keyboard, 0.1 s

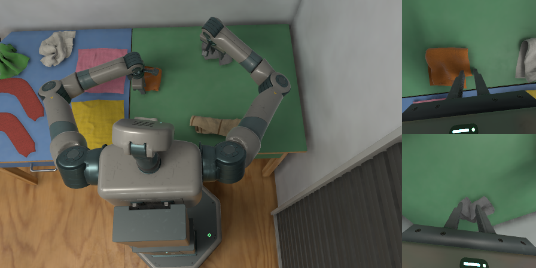R 85 1415 906, 12 98 17, -81 0 58, 40. L -269 1518 778, 0 100 5, 2 5 -100, 28. Base. Camera 2357, 1 94 34, 100 -1 0

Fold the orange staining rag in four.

L> f2
